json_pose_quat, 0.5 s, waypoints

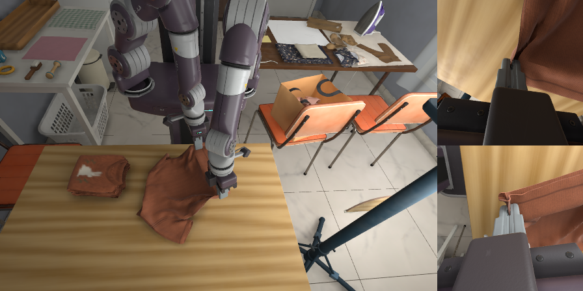R 238 31 879, 7 9 -99, 96 26 9, 3. L 435 105 879, 14 9 -99, -92 -37 -16, 3. Base. Camera 759 20 1528, -62 11 -78, 7 99 8
{"right": {"position": [0.238, 0.031, 0.879], "rotation": [0.001, 0.604, 0.795, 0.055], "gripper": 0.003}, "left": {"position": [0.435, 0.105, 0.879], "rotation": [0.078, -0.826, 0.557, -0.032], "gripper": 0.003}, "base": [0.000, 0.000, 0.000]}

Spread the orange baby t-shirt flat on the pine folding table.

{"right": {"position": [0.269, -0.018, 0.974], "rotation": [-0.018, 0.609, 0.787, 0.097], "gripper": 0.002}, "left": {"position": [0.469, 0.053, 0.975], "rotation": [0.151, -0.813, 0.560, -0.055], "gripper": 0.001}}
